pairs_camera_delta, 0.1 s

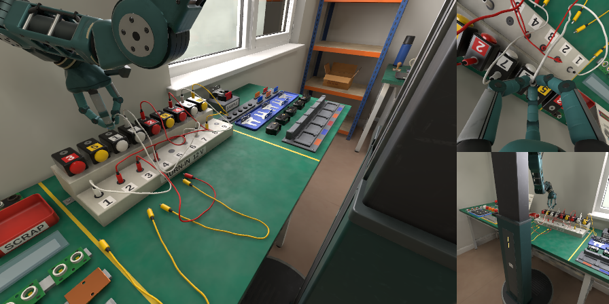R -312 -79 548, 10 80 59, -48 56 -68, 11, tips 0 -14 152, 12 7 153, -12 7 152. Base. Camera 442, 2 -82 -58

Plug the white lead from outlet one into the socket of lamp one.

position x=-21 y=-7 z=+36 rotation rx=-0.6 ry=+0.1 rz=-2.2 grip=-11 thumb thumb_x=+0 thumb_y=+5 thumb_z=-2 index index_x=-6 index_y=-4 index_z=-3 middle middle_x=+5 middle_y=-3 middle_z=-2 | base forward=+0 left=+0 turn_left=+0.0
